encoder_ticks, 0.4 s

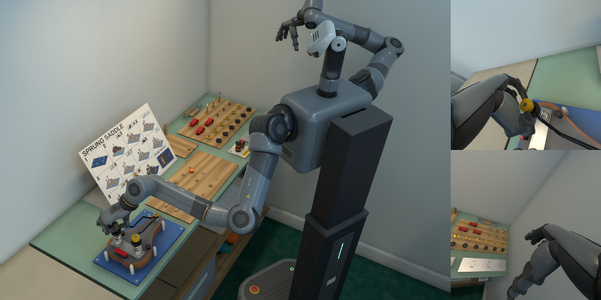R joints 61 87 -32 123 80 -85 53, 550 -254 501, 0 0 -100, 100 0 0, 96, tips 17 -13 122, 29 106 123, 6 107 125, -18 107 121. L joints -33 33 35 106 19 -68 50, 246 705 135, 1 -1 -100, -29 -96 1, 13, tips 17 -26 107, 26 -67 109, 6 -43 75, -13 -40 67. Torso joints 759. Base. Camera -789 953 1287, 65 -44 -62, -54 -84 3
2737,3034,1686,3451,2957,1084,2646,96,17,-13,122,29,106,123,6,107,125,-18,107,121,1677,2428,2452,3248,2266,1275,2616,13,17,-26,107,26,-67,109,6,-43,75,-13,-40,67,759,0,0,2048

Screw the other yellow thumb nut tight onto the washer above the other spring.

2737,3036,1687,3453,2958,1085,2647,96,17,-13,122,29,106,124,6,107,125,-18,107,121,1660,2437,2455,3248,2305,1312,2553,9,18,-29,106,26,-61,106,6,-44,72,-13,-40,64,759,0,0,2048
